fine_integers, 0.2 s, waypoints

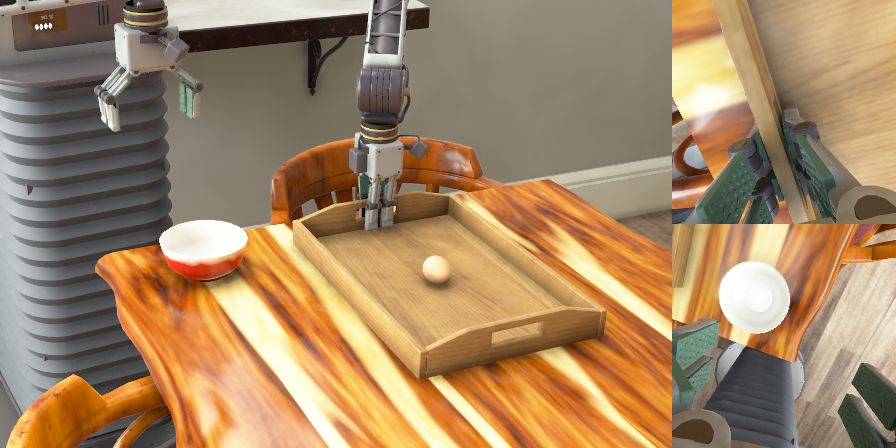R 508 -4 1029, 0 0 -100, 0 -100 0, 112. L 523 394 791, 1 0 -100, 100 -9 1, 11. Camera 2035 -552 1610, -79 45 -42, 49 87 2
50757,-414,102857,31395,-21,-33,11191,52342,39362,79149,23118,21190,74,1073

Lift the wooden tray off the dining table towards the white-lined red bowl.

50783,-391,102847,31404,-17,-21,11194,52371,39428,79634,22943,21028,538,0
